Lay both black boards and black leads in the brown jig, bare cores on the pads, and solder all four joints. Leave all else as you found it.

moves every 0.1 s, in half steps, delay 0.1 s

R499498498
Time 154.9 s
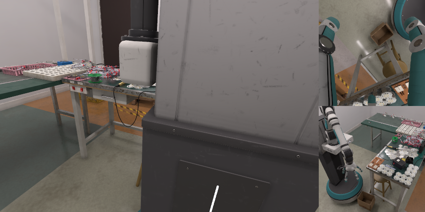C523 R630520436500600500404500529158t500410647i585472647m553573647r447573647l415472647e572395379

R499494498
R499486498e500486500
R499472498e501472502
R499460498e500462500
R499450498e497458497
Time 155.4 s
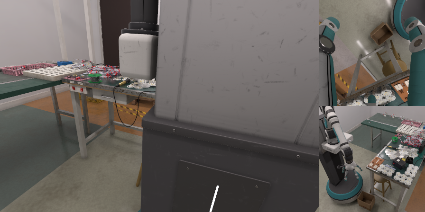C523 R630515436500600500404500529158t500410647i585472647m553573647r447573647l415472647e572392379

R499448498e496456495
R499454498e499458498
R499458498e500460500
R499458498e500460500
R499458496e500460500
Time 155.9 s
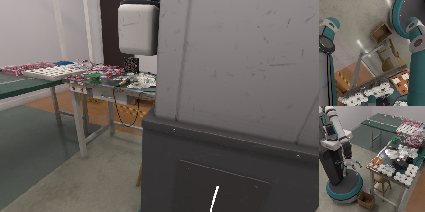C523 R630502436500600500404500529158t500410647i585472647m553573647r447573647l415472647e571381378

R499458496e500460500
R499460498e500460500
R499462498e503460501
R499460498e501460502
R499458498e500460500
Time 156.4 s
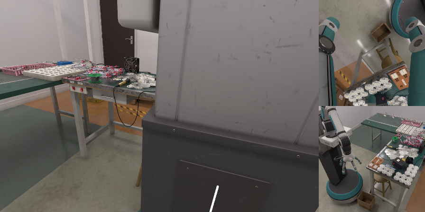C523 R630492436500600500404500529158t500410647i585472647m553573647r447573647l415472647e571370378

R499458498e500460500
R499466496e503462503
R500478496e506470504
R501490497
hold
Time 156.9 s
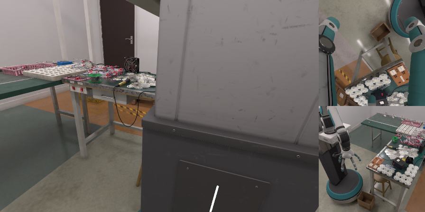C523 R630483436500600500404500529158t500410647i585472647m553573647r447573647l415472647e572359379

hold
hold
hold
hold
B500504500
B500511499
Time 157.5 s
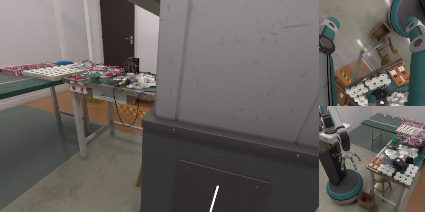C523 R630483436500600500404500529158t500410647i585472647m553573647r447573647l415472647e572359379

B501519499
B501526498
B502533498
B502539498
B502545497
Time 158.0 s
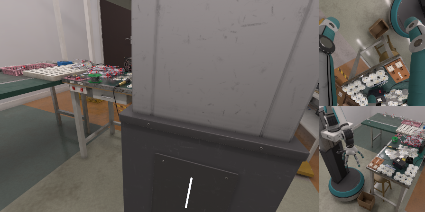C523 R618483440500600500405500530158t500410647i585472647m553573647r447573647l415472647e561359383

B502550497
B502555497
B503559496
B503563496
B503565496
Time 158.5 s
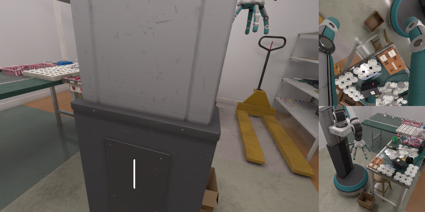C523 R591483449500600500405500531158t500410647i585472647m553573647r447573647l415472647e535359392

B503567496
B503569496
B503570496
B503569495
B503568495
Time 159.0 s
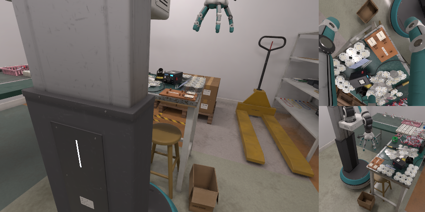C523 R557483461500600500405500533158t500410647i585472647m553573647r447573647l415472647e501359405

B503566496
B503564496
B503560496
B503556497
B502552497
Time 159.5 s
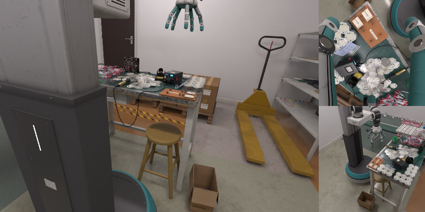C523 R526483473500600500406500534158t500410647i585472647m553573647r447573647l415472647e468359418

B502546497
B502540497
B501534498
B501528499
B501521499
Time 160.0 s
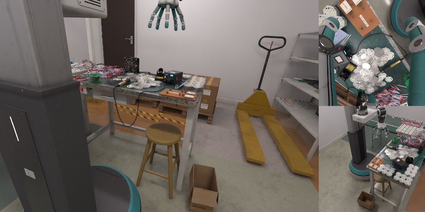C523 R506483480500600500406500535158t500410647i585472647m553573647r447573647l415472647e446359426

B501513499
B500506499
hold
hold
hold
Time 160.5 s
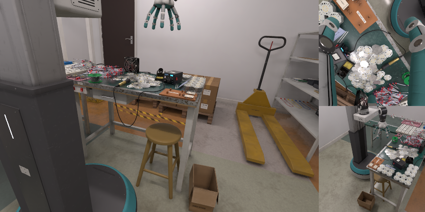C523 R502483482500600500406500535158t500410647i585472647m553573647r447573647l415472647e440359429

hold
Rt500495497i499500499m499499499r501499499l501500499
Rt500487493i492503502m495493502r505493502l508503502
Ri484505505m492489504r508489504l516505505
Ri484505504m491487504r509487504l516505504
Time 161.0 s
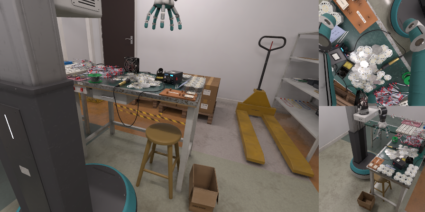C523 R502483482500600500406500535158t500402642i581474647m550569647r450569647l419474647e440359429

Ri484505504m492490503r508490503l516505504
Ri483506502m495493501r505493501l517506502
Ri483506501m496495500r504495500l517506501
Ri483506500m497496499r503496499l517506500
Ri484505499m497496499r503496499l516505499
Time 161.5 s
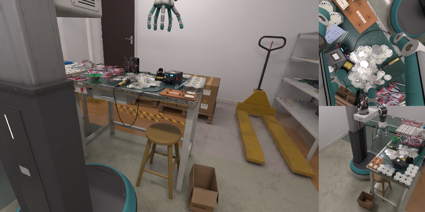C523 R502483482500600500406500535144t500397640i556482652m540556651r460556651l444482652e440359429

Ri486504498m497496499r503496499l514504498
Rt500499500i489503498m497495499r503495499l511503498
Rt500498500i492503498m497495499r503495499l508503498
Rt500498499i494502497m497495499r503495499l506502497
Rt500498498i495502497m497496498r503496498l505502497
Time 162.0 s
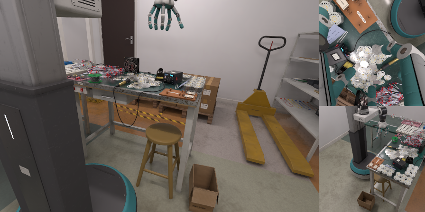C523 R502483482500600500406500535134t500396640i538488650m536549649r464549649l462488650e440359429

R499498496t500498498i496501497m497496498r503496498l504501497
R498496494t500498499i498501499m497496498r503496498l502501499
hold
hold
hold
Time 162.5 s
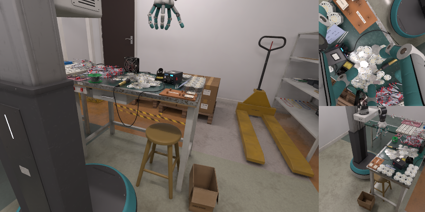C523 R502483482500600500406500535127t500393638i533489647m532543647r468543647l467489647e440359428

R469512503500504500500
R437524508498508501500
R418532513497512499500
R407536515497512499500
R403538515498512501500
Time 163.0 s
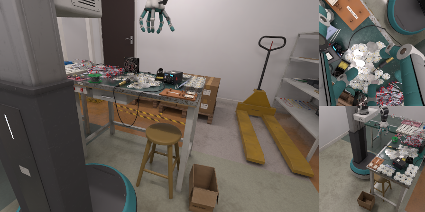C523 R488489484500600498409501542126t500393638i533489647m532543646r468543646l467489647e436358430

R403538515498514501500
R403538515498514501500
R403538515498514501500
R403540515498512501500
R403540515498512501500
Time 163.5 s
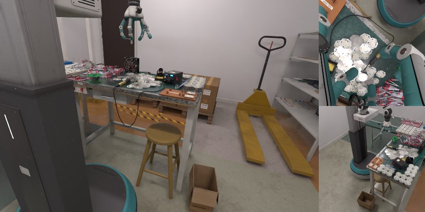C523 R461500489501600496415503553126t500393638i533489647m532543646r468543646l467489647e429358435

R405538514498514501500
R405538514499514503500
R405538514499512503500
R405538514498512501500
R403540515498514501500
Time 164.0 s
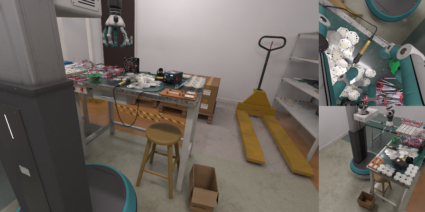C523 R434511493500600493422505563126t500393638i533489647m532543646r468543646l467489647e422361445

R403540515498514501500
R405538514498512501500
R406538516500512500500
R406538516499514503500
R406538516499514503500
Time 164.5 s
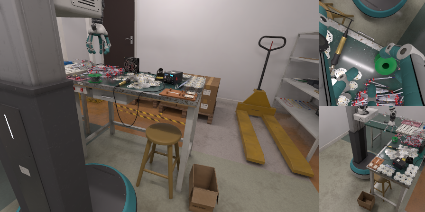C523 R407523497501600491431507572126t500393638i533490647m532543646r468543646l467489647e409368457

R406538518498512501500
R404538518498512501500
R404538516498512501500
R406538516498512501500
R411536514498512501500
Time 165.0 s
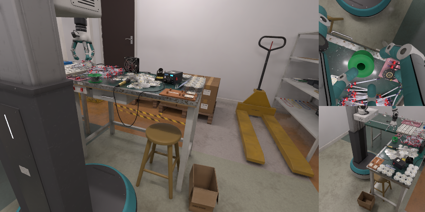C523 R380534502500599488440510580126t500393638i533490647m532543646r468543646l467489647e394379466

R419532513498512501500
R432526512500510500500
R450520508501508502500
R474510503
hold
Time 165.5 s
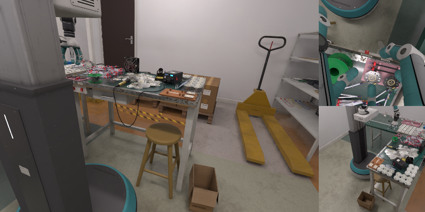C523 R361542505499599487448511585126t500393638i533490647m532543646r468543646l467489647e381389470

hold
R501496497500500500500
R501498497
hold
hold
hold
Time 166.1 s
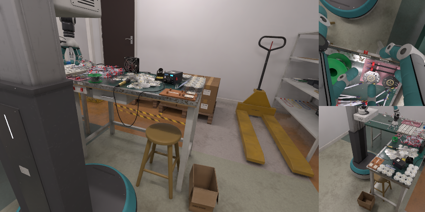C523 R361542505499599487448511585126t500393638i533490647m532543646r468543646l467489647e380389470

hold
R504496499
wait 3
R502500510502514499500
R502502523503530497500
R502502527505536496500
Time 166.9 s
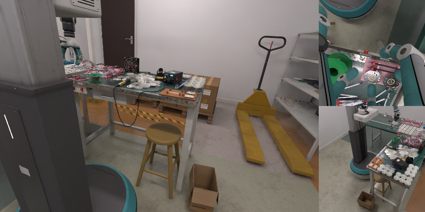C523 R361542507499599487452511587126t500393638i533490647m532543646r468543646l467489647e381389471

R502502527505534496500
R501502525505534496500
R501502525505534496500
R502502527505534496500
R502502527506534498500
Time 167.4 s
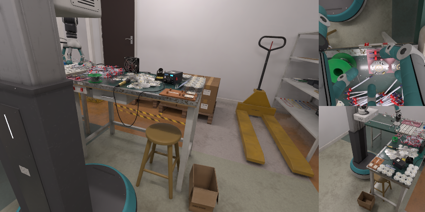C523 R361543515499600491484508598126t500393638i533490647m532543646r468543646l467489647e381392473

R502506527506536498500
R502510527504536499500
R502518527504534499500
R501526525506534498500
R501538521504528499500
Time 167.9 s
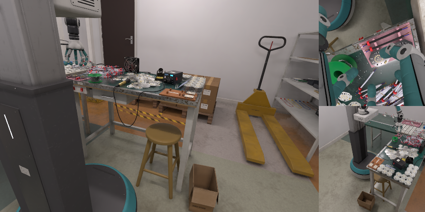C523 R361546523499600495518505598126t500393638i533490647m532543646r468543646l467489647e382397476

R502548516504522499500
R502548510504514500500
R501538502
R501520497
R501504497500500500500
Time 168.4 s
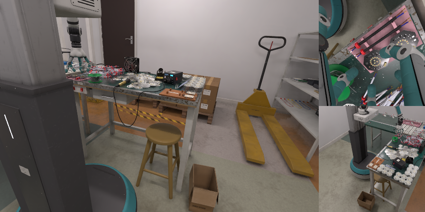C523 R362558527499600498535502594126t500393638i533490647m532543646r468543646l467489647e380407480

hold
hold
R502516499t500498499
R504532500
R504534500t500498499
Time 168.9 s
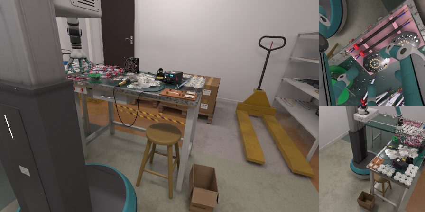C523 R362561528499600498535502594126t500393638i533490647m532543646r468543646l467489647e380409481

R504530499
R502524499
R501520497
hold
R501502497
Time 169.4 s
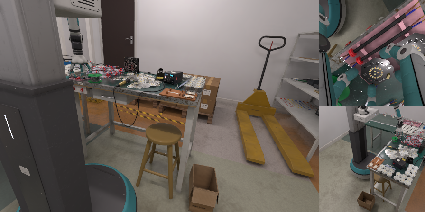C523 R362569528499600498535502594128t500391637i533490647m531543646r468543646l467489647e380417483

hold
hold
R501500497
R501498497i500500499
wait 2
Ri497501501m497497501r503497501l503501501
Rm497498501r503498501
hold
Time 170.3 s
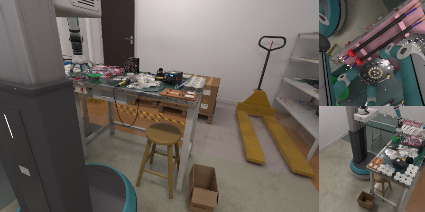C523 R362569528499600498535502594126t500391637i532490647m531542647r469542647l468490647e380416483

R500498496i497501500m499499500r502500500l504501499
Ri497501500r501500500l505501499
Ri497501500m499499500r501499500
Ri496501499r502498500l503501499
Rm498498500
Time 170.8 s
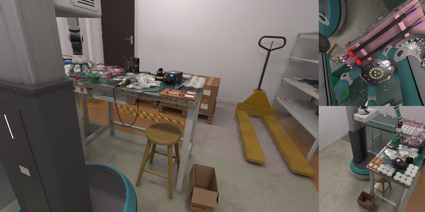C523 R362569528499600498535502594125t500391637i528491647m530541647r470541647l473491647e380416483

Ri498501500r501499500
Ri497501500l502501500
Rl503501500
Ri496501499m499499500
Ri498501499l502501499
Rt500499499
Rl502502499
hold
Rm500499500
hold
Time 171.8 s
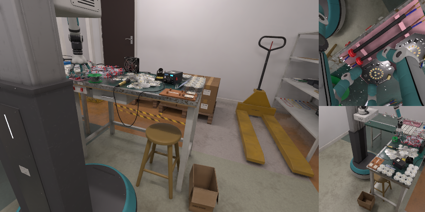C523 R362569528499600498535502594124t500390636i526491647m529541647r471541647l474492647e380416483

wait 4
R501496497
R501490497
R502484499
R502476499
R501472497
R501480497
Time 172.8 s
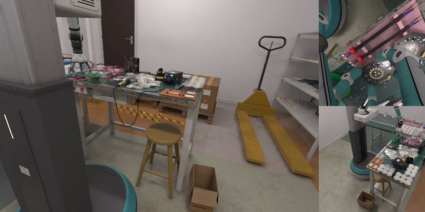C523 R362566528499600498535502594125t500390636i526491647m530541647r471541647l474492647e380414482

hold
R499498498
hold
hold
hold
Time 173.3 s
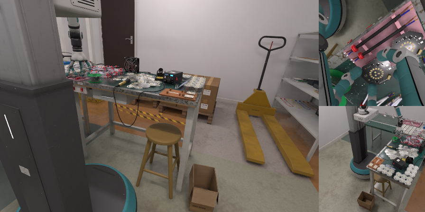C523 R362564528499600498535502594125t500390636i526491647m530541647r471541647l474492647e380412482

R501468497
R506440498
R523426492
R542428482
R570448476
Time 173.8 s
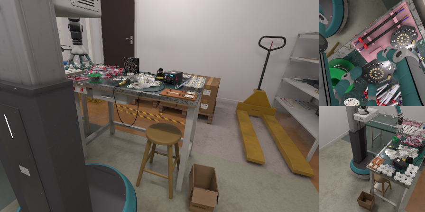C523 R365551527499600498535502594125t500390636i526491647m530541647r471541647l474492647e382403479

R591474469500500500500
R600490465
R600496465502500499500
R602498464
R602498464
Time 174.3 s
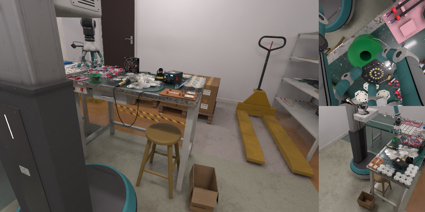C523 R391546519499600499535501594125t500390636i526491647m530541647r471541647l474492647e396391477

R602498464500500500500
R602498464
R602498464502500499500
R602500464
R602498464
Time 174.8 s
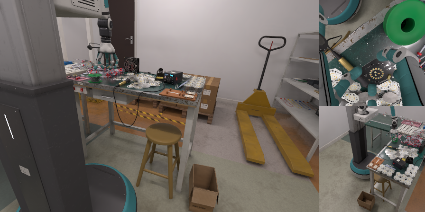C523 R419546510498600500535501594125t500390636i526491647m530541647r471541647l474492647e415388475

R602498464500500500500
R602498464
R603498466502502499500
R603498466
R602498464
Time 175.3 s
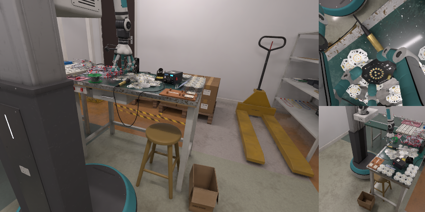C523 R447546501498600501535500594125t500390636i526491647m530541647r471541647l474492647e435387470

R602498464500500500500
R602498464
R602500464502500499500
R602500464
R599498463
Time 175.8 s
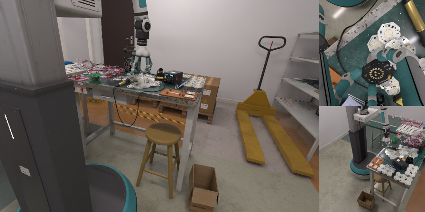C523 R475546492497600502535499594125t500390636i526491647m530541647r471541647l474492647e453388462

R600498465
R601498467500500500500
R601498467
R602498464
R602498464502502499500
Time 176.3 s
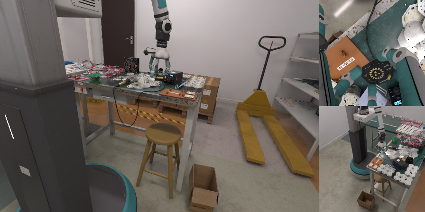C523 R504546483496600502535499594125t500390636i526491647m530541647r471541647l474492647e468393452

R600500465
R598498466
R598498466
R600500465
R597504468502500499500
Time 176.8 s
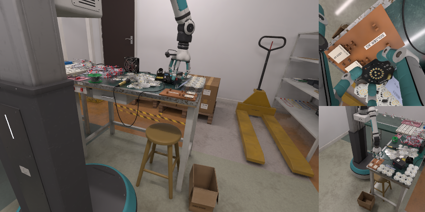C523 R532546473496600503536498593125t500390636i526491647m530541647r471541647l474492647e479401443

R589512469
R566532476
R539548485
R517548494
R506538498
